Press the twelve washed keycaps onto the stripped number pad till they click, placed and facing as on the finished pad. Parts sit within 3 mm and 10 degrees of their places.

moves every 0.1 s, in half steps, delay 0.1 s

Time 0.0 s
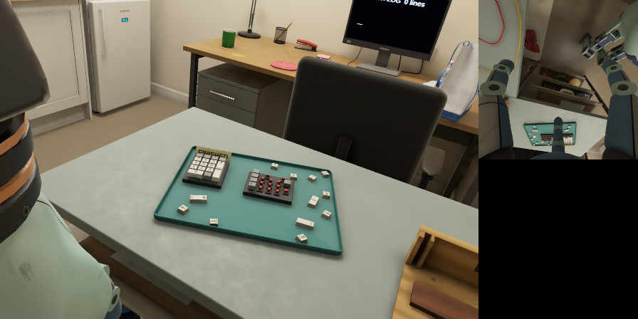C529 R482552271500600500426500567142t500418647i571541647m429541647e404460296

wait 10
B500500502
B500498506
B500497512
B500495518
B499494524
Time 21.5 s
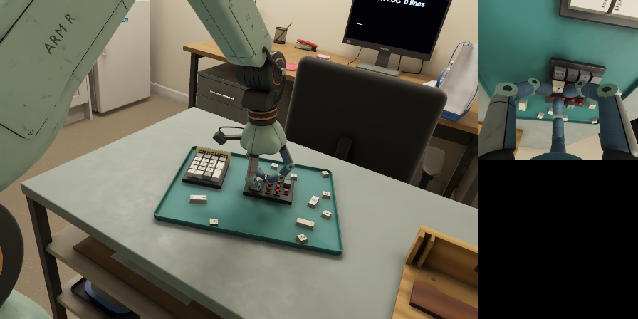C529 R530603413518598499551492586016t500482633i513509632m487507632e474488363

hold
hold
hold
R500494500
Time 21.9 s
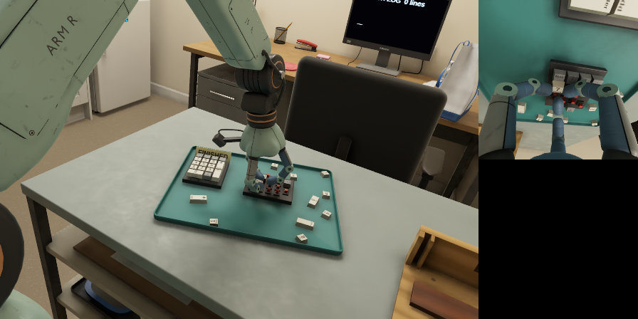C529 R530605414518598499551492586016t500482633i513509632m487507632e474488363

R500488500498500496500
R502488499493506484500
R501492497491512474500
R502496499493510479500
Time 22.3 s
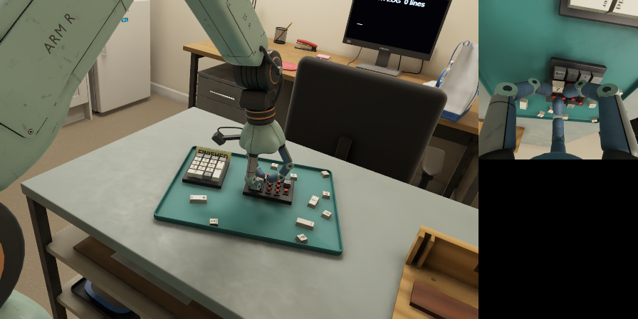C529 R530603413523597496552491585016t500482633i513509632m487507632e473488363

hold
hold
hold
hold
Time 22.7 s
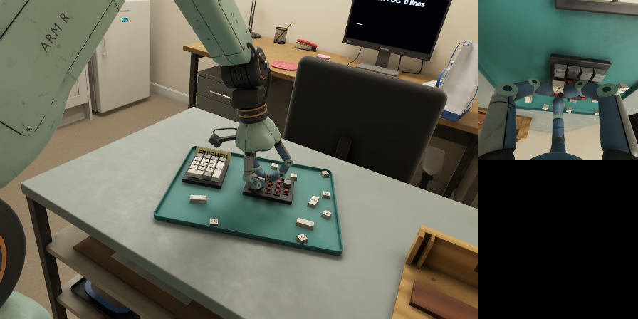C529 R530602413532595491555489583016t500482633i513509632m487507632e470488365

R503502501503494507500
R507504501504490514500
R508508499502494510500
R504510498
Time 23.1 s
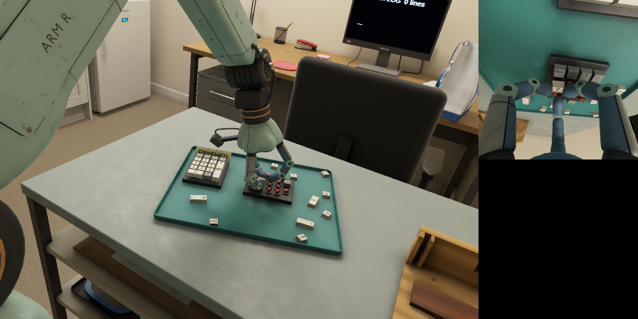C529 R531603413527596494552490585016t500482633i513509632m487507632e472488364

R500510500
R498510501
hold
hold
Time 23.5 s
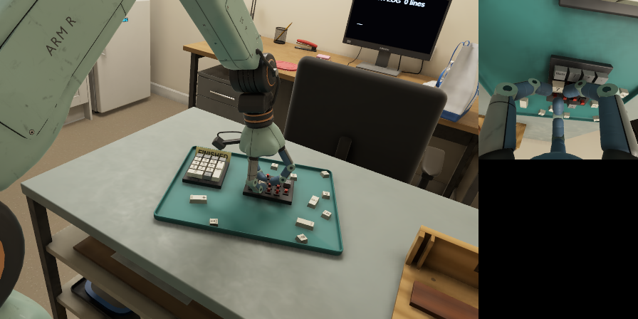C529 R531605413526596495552491585016t500482633i513509632m487507632e473489365

hold
hold
Ri500498500
R500500500500498500500t500501500i501500500
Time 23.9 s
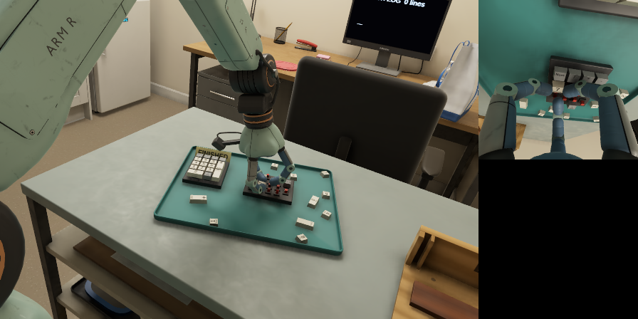C529 R531605413526596495552491585016t500482633i513509632m487507632e473489365

Rt500498500i502501500m498501500
R500500500500502500500t500495500i504502500m496502500
Ri504503500m495503500
R500496500i504502500
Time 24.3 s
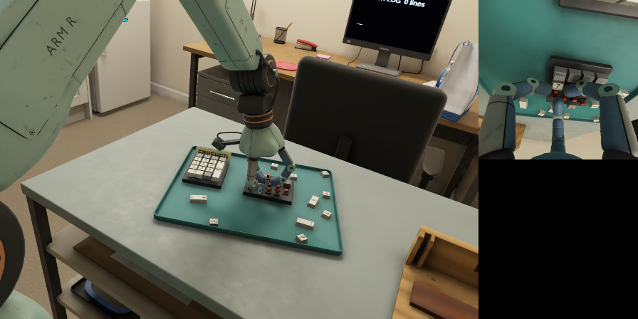C529 R531605413526597495552491585021t500479633i515510632m485508632e473489365

R500488500i503502500
R505480502i503501500m498501500
R522480514504500500500i502500500m498501501
R543486529510502502500
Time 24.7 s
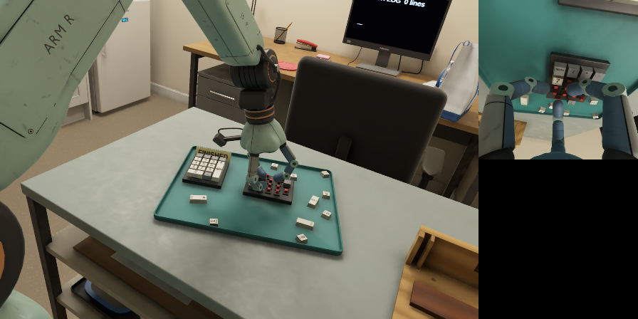C529 R532602414526597495552491585028t500477633i518512632m482510632e473488364

R568490544514504502500
R586492556519504503500
R596498563523506503500t500501500
R601506565523506503500
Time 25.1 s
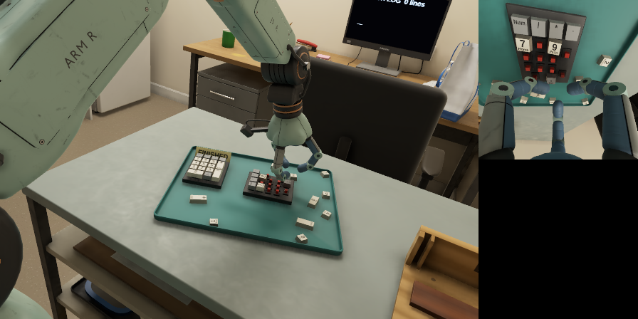C529 R548600424524597506554482582029t500477633i519512632m481511633e481493365

R598514564523504503500
R595520561523504503500
R577520551519504503500
R556516537513504501500
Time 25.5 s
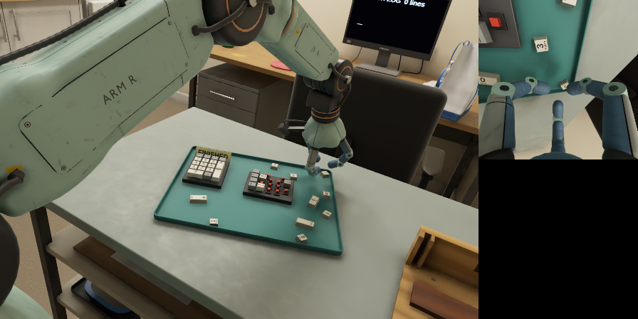C529 R568603437521596520558471576029t500478633i519512632m481511633e496510367

R529510520508502499500
R510504507
hold
R500500500
